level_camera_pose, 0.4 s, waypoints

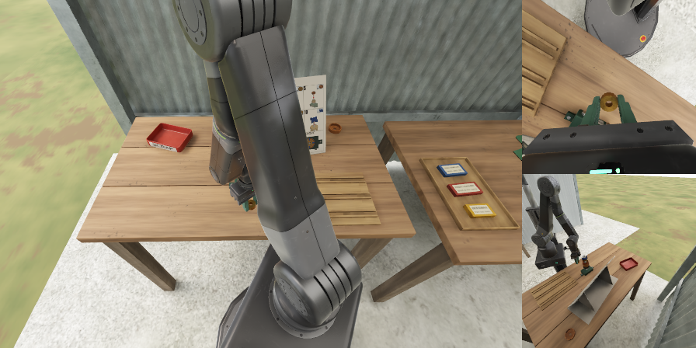R -32 658 407, 0 100 0, -79 0 -62, 31. Base. Head 26 51. Camera 1544, 0 78 63, 100 0 0
R492665352500600500421500438031 B500500500 E500500

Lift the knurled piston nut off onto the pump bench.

R492677352500600500420500440000
